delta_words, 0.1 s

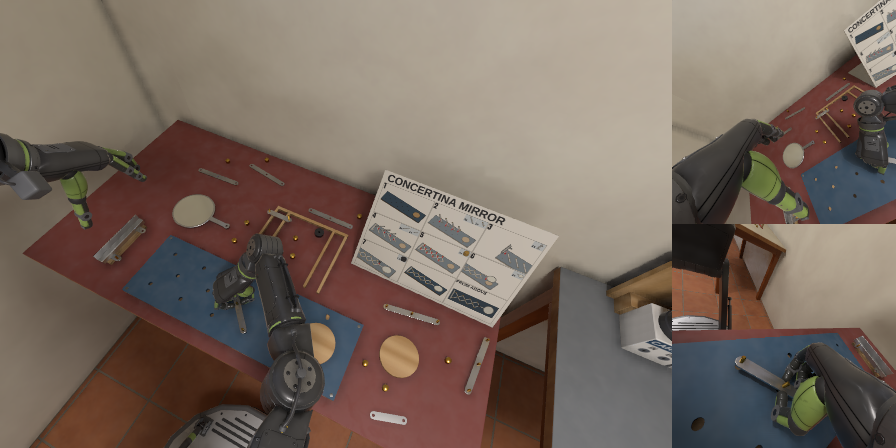R -214 819 268, 2 100 -8, -94 -1 -34, 6, tips 17 29 106, 19 57 108, 6 44 66, -10 41 59, -21 40 54. L -364 455 337, 0 100 0, -42 0 -91, 96, tips 15 12 123, 21 -106 124, 4 -106 125, -13 -107 122, -28 -104 102. Base. Camera 838, 5 84 54, 100 -6 0

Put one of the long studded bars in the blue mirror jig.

R down 3 away 1 close 3t500501499i501497499m500500500r500500500l501500500 L right 0 tipaway 0
